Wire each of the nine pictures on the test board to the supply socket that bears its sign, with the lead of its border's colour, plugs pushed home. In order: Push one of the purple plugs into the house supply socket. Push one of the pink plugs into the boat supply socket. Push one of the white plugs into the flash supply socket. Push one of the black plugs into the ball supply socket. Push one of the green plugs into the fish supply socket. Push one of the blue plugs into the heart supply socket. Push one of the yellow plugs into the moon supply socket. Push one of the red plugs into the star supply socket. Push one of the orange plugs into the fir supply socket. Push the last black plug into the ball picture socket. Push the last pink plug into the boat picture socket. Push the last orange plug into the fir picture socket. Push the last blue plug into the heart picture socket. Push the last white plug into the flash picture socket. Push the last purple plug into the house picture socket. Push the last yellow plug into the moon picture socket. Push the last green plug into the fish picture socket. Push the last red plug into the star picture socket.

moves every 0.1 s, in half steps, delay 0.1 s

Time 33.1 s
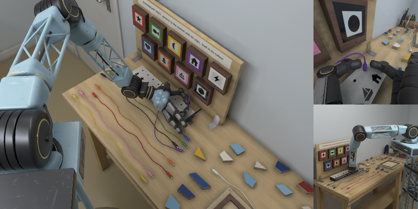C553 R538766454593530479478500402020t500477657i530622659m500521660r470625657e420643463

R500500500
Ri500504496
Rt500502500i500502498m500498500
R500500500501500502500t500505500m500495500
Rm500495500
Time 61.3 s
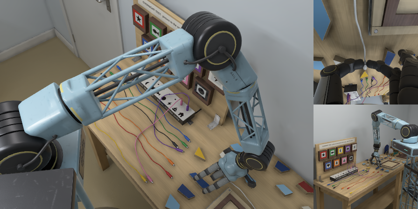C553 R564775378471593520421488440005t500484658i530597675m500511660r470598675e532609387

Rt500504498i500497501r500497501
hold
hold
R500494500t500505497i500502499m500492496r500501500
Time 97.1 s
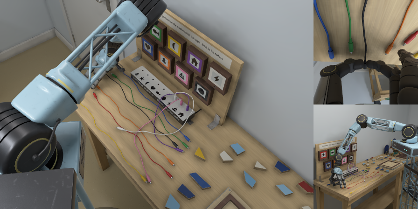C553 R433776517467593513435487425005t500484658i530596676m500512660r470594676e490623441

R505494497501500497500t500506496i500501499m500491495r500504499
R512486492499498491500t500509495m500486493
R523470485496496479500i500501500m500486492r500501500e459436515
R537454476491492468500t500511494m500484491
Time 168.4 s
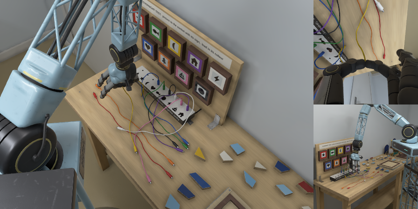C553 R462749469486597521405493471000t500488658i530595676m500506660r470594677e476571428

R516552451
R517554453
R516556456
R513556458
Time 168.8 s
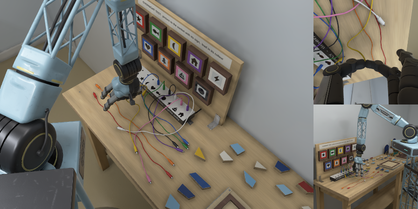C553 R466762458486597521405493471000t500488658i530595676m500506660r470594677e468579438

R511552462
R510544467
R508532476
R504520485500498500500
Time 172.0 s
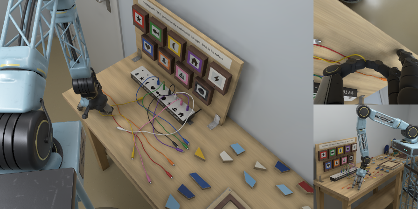C553 R434776459504597525408494539000t500488658i530595676m500506660r470594677e423594455

R495454503500504500500
R492442506500504500500
R490434507500506500500
R488432508500506500500
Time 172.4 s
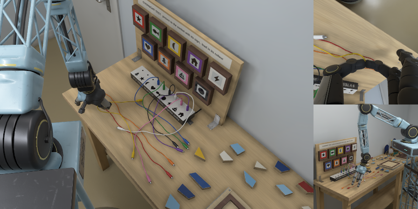C553 R433765460505597525409494542000t500488658i530595676m500506660r470594677e421582450

R487438509500506500500
R480454513500506500500
R473468520500506500500
R465488523500506500500
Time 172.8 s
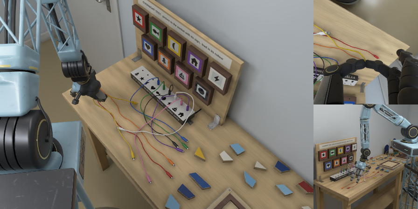C553 R429755463506597525411494546000t500488658i530595676m500506660r470594677e416572444

R464504526
R468524524500504500500
R471536522500504500500
R476546518500504500500
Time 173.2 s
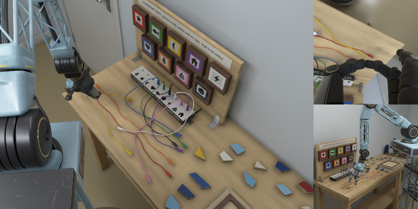C553 R421759468507597524413494549000t500488658i530595676m500506660r470594677e409576446

R480552513500504500500
R486554512
R489552509e497552524
R494546509501502502500
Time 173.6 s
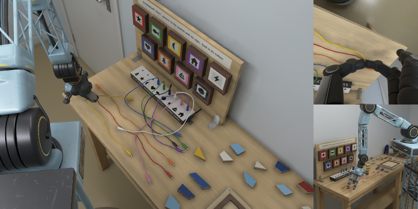C553 R419769471507597524414494550000t500488658i530595676m500506660r470594677e405586451

R499540506
R499528503
R500518500
R500508500
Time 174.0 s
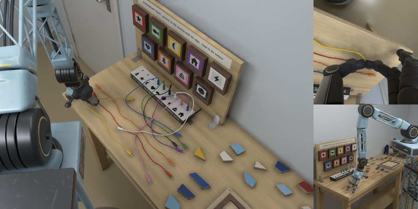C553 R418776471507597524414493551000t500488658i530595676m500506660r470594677e406593454

hold
hold
hold
hold
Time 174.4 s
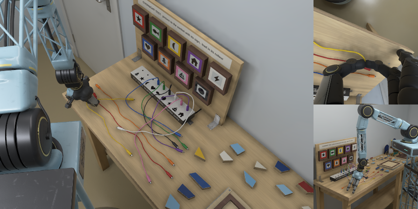C553 R418776471507597524414493551000t500488658i530595676m500506660r470594677e406593454

R504492499
R510484501
R520470501
R529458500
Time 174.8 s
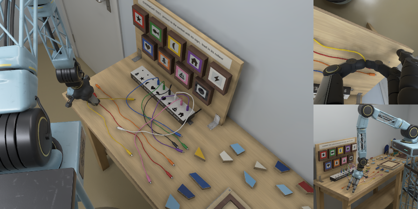C553 R421772472507597525414493551000t500488658i530595676m500506660r470594677e408590453

R536446500
R542440498
R548440500
R552442499
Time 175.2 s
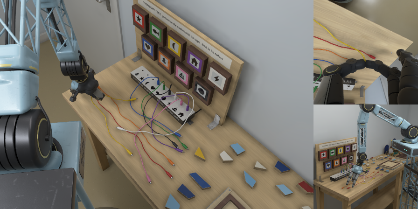C553 R429761471507597525414493551000t500488658i530595676m500506660r470594677e416579448

R555446500
R559448499
R560452496499500498500
R561454498
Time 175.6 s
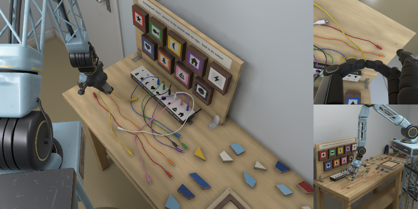C553 R441750471507597524414493551000t500488658i530595676m500506660r470594677e427568442

R559454499
R558456497500498500500
R558458497
R558460497500496500500
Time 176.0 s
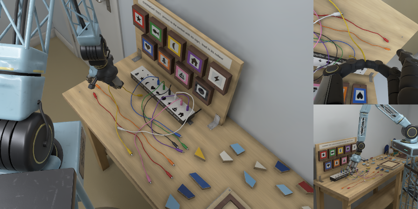C553 R454740471507597524414493550000t500488658i530595676m500506660r470594677e438560435

R555460500500496500500
R549460498500496500500
R539456501500494500500
R529456500500492500500
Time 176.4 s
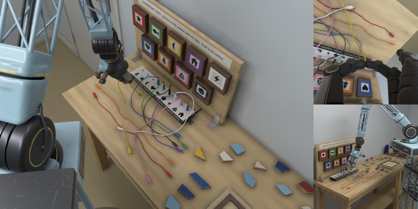C553 R463733470506597525412494547000t500488658i530595676m500506660r470594677e448554426

R520452501500492500500
R513452501500492500500
R507456500500490500500
R506462498500492500500
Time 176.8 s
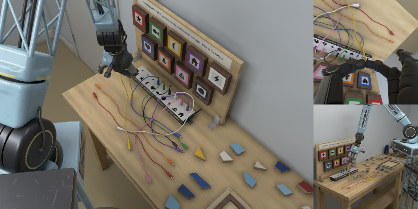C553 R466723471505597525409494541000t500488658i530595676m500506660r470594677e453547417

R504474499500494500500
R503482501
hold
R501496502
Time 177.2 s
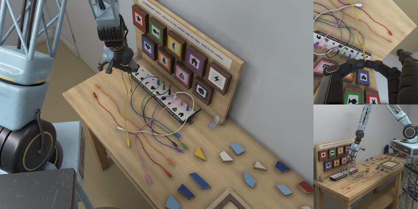C553 R466719470504597525408494539000t500488658i530595676m500506660r470594677e455544413

hold
hold
hold
R496502505498496501500
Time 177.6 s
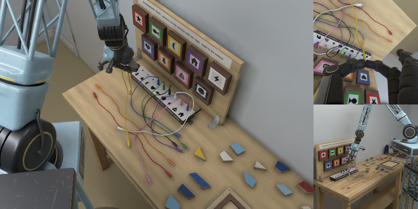C553 R466719471504597525408494539000t500488658i530595676m500506660r470594677e455544413

R495502511498490501500
R492504520500480500500
R488504529500472500500
R480506539500466500500
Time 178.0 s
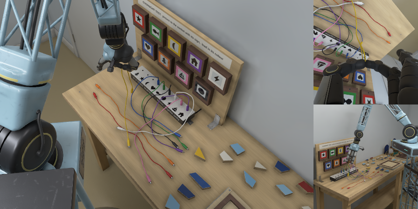C553 R464720475501597525404494527000t500488658i530595676m500506660r470594677e459546413

R481506544500464500500
R481508544501464502500
R482508541501464502500
R482508538500466500500
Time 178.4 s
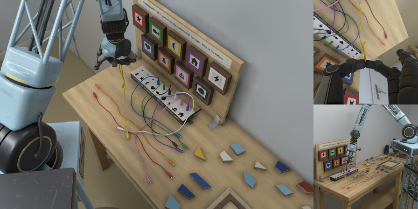C553 R460722483494597524400494501000t500488658i530595676m500506660r470594677e469551414

R482508538500470500500
R481512537501474502500e532530512
R485514532501476502500e529532512
R491516523501478502500
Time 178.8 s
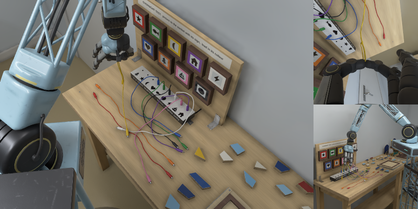C553 R456724491489597522402494479000t500488658i530595676m500506660r470594677e476558416

R494518516501480502500
R496524505500484500500
R501528497502488499500
R502530492502492499500
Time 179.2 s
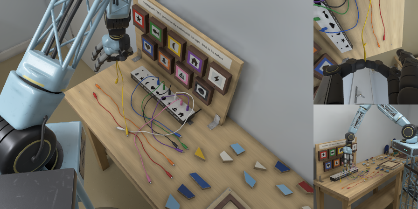C553 R456729492487597521405494470000t500488658i530595676m500506660r470594677e480563418

R506528484500494500500
R512530478500494500500
R513534472500494500500
R515538468500494500500
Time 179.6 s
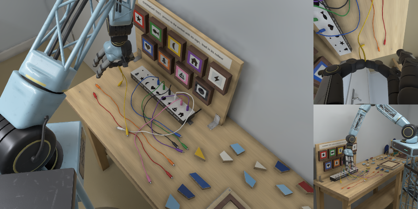C553 R458735488486597521406494465000t500488658i530595676m500506660r470594677e483567420

R515540464
R518546459500496500500
R519548456
R519550456500496500500
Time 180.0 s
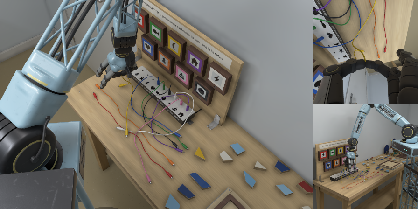C553 R461744480485597520408494462000t500488658i530595676m500506660r470594677e486571421

R519552456
R519554456500498500500
R519552456500498500500
R517554457
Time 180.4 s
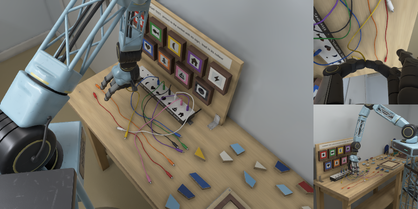C553 R466756470484597520408493461000t500488658i530595676m500506660r470594677e489578424

R517554457499498498500
R517556457
R517554460
R516550463500498500500
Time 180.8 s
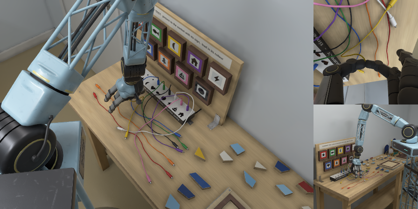C553 R469768462484597519409493460000t500488658i530595676m500506660r470594677e489586429

R513542470
R512530478
R504518485
R503508493
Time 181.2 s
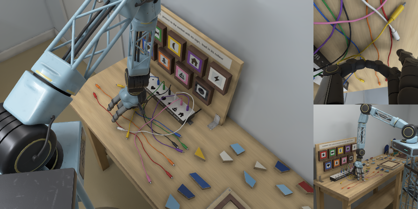C553 R471773458484597519409493459000t500488658i530595676m500506660r470594677e490591431

hold
hold
hold
hold
Rt500507495i500502499m500488492r500502499
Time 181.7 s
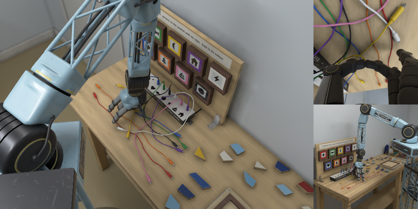C553 R471774458484597519409493459000t500488658i530595676m500506660r470594677e490592431

Rt500498498i500512494m500499496r500512494
Rt500487501i500517491m500515500r500521487
Rt500481501i500522487m500523501r500522486
Rt500481501i500516489m500522501r500516489
Rt500489500i500513490m500512500r500510492
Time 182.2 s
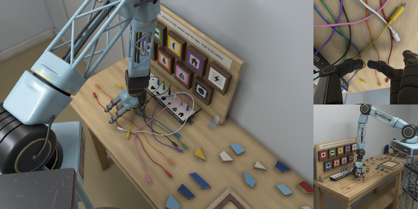C553 R471774458484597519409493459024t500475659i530615665m500522660r470616664e490592431

Rm500504500r500507494
Rt500499499
hold
hold
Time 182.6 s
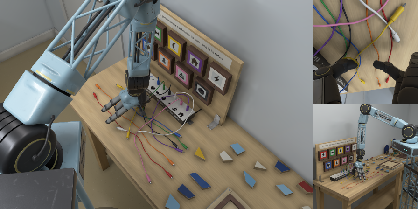C553 R471774458484597519409493459039t500468657i530624657m500530660r470625657e490592431

hold
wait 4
R500496500
R500492500
R500486500
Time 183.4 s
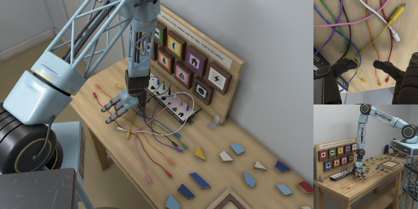C553 R471773458484597519409493459039t500468657i530624657m500530660r470625657e490591431

R499480498
R499466498
R500454500
R501444502
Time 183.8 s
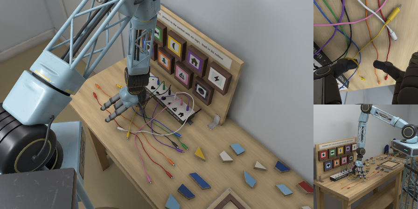C553 R471766458485597519409494459039t500468657i530624657m500530660r470625657e490585427

R499450498
R500470500
hold
hold
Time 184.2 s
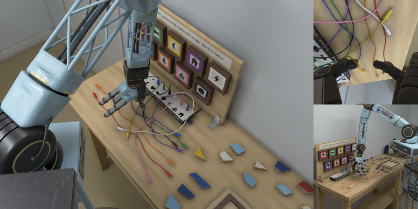C553 R471760458485597519409494459039t500468657i530624657m500530660r470625657e491579423

hold
hold
R500502500503500493500t500498501m500502500e461494528
R502504503506500487500t500495502m500506501e421490555
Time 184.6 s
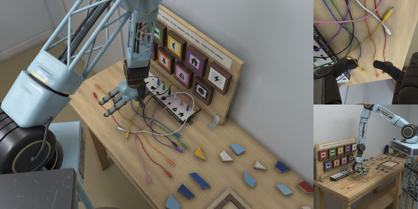C553 R471760458485597519409494459039t500468657i530624657m500530660r470625657e489579424

R500502507506500484500t500491507m500509507
R500502507508500483500t500491509m500510510
R504502507508500480500m500506508e384502565
R504502507509500477500e382508561
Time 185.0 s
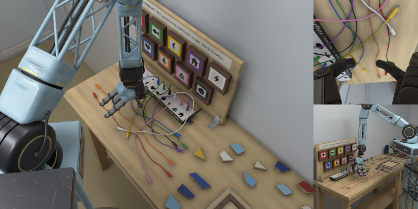C553 R472761459495597524409505459059t500459665i530624657m500541668r470625657e470578436

R504502509511500473500t500499502e384516557
R504504507513500472500e385524555
R504504507510500475500e397526547
R504502507508500480500t500501499e413524536
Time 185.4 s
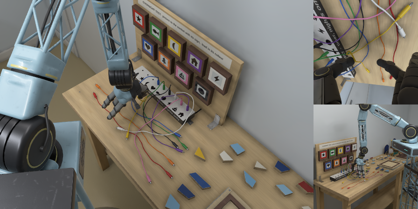C553 R474761460511594532411524460062t500457669i530624657m500541671r470625657e449582446

R502500503504500488500t500500499e442516521
Rt500499500
hold
hold
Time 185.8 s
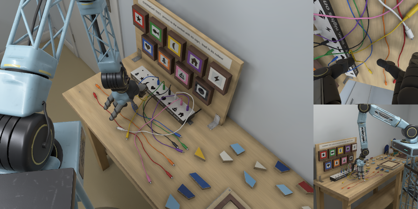C553 R474761461517592534413531461062t500456668i530624657m500541671r470625657e442583449

hold
R498494497t500502498m500499498
R497486495t500505492m500495492
R494470492t500508490m500492490
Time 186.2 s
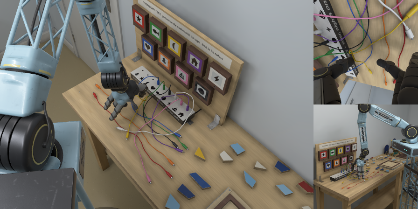C553 R474760461518592534413531461057t500459666i530624657m500539667r470625657e442582448

R491456487501500502500t500510492m500491493
R486448490506502508500m500490497
R482448502511504517500t500505498m500490499
R479458519517506529500t500503500m500489499e595456444
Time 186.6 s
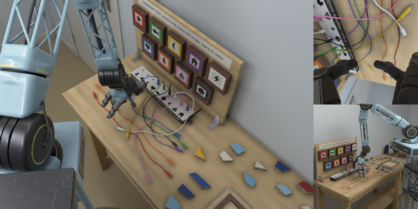C553 R471751459515592536412529462038t500468657i530624657m500529661r470625657e446572442

R476470533521508539500t500503501m500494500e612476448
R473480542524508547500t500504501m500495500e616498454
R468486550527506552500t500506501e608520467
R465494556528504556500e594542483
